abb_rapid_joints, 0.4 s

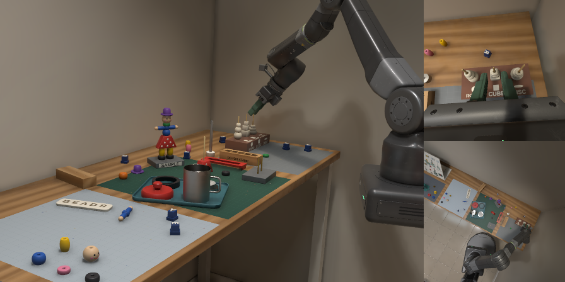R joints 50 54 64 37 33 122, 541 -534 135, 60 -20 -77, -32 -95 0, 24. Torso joints 461. Base. Camera 310 1356 458, 19 -95 -23, -98 -21 4
MoveAbsJ [49.7,53.8,63.8,37.3,33.0,122.4], vmax, fine, tool0;
g_MoveTo 23.9;
Set_torso [460.8];
Set_base [0.0,0.0,0.0];

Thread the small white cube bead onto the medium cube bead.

MoveAbsJ [52.6,45.3,71.8,37.9,34.9,119.8], vmax, fine, tool0;
g_MoveTo 63.9;
